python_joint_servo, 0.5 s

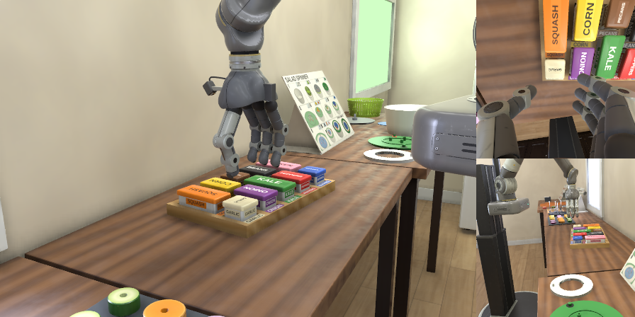R joints 24 33 51 122 152 -52 -25, 486 137 1008, 1 -4 -100, 6 -100 4, 73, tips 0 -49 176, 30 48 178, 0 48 178, -30 47 178. Torso joints 856. Base. Camera -97 770 1220, 68 -70 -24, -72 -69 -2
arm.servo_j([0.413, 0.580, 0.886, 2.122, 2.654, -0.903, -0.439])
arm.gripper.move(0.073)
arm.move_thumb(0.000, -0.049, 0.176)
arm.move_index(0.030, 0.048, 0.178)
arm.move_middle(0.000, 0.048, 0.178)
arm.move_ring(-0.030, 0.047, 0.178)
torso.move(0.856)
base.move(0.000, 0.000, 0.000)

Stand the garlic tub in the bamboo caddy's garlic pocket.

arm.servo_j([0.741, 0.458, 1.201, 2.234, 2.803, -0.967, -0.518])
arm.gripper.move(0.088)
arm.move_thumb(0.000, -0.056, 0.176)
arm.move_index(0.030, 0.054, 0.178)
arm.move_middle(0.000, 0.054, 0.178)
arm.move_ring(-0.030, 0.055, 0.178)
